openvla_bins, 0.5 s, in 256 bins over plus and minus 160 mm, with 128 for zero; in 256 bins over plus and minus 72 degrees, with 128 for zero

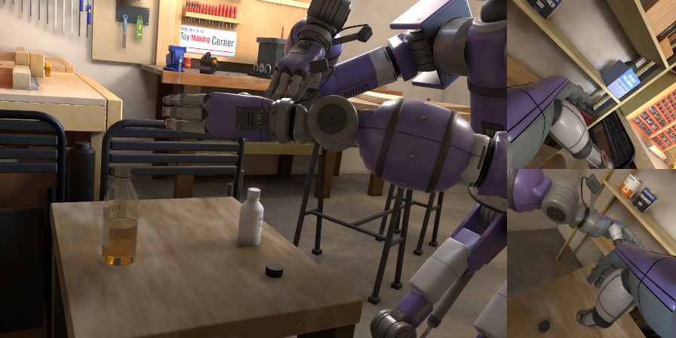R 77 -95 850, -11 97 23, -56 13 -82, 45, tips 15 16 124, 21 76 125, 4 77 125, -13 77 122. L -85 -101 746, -58 -15 80, 81 -4 58, 90, tips 15 6 124, 21 -99 125, 4 -99 125, -13 -99 122. Camera 410, 11 -97 -23

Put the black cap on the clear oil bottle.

124 167 138 128 128 128 120 128 128 128 128 128 128 128 128 128 128 128 128 124 168 138 128 128 128 238 128 128 128 128 128 128 128 128 128 128 128 128
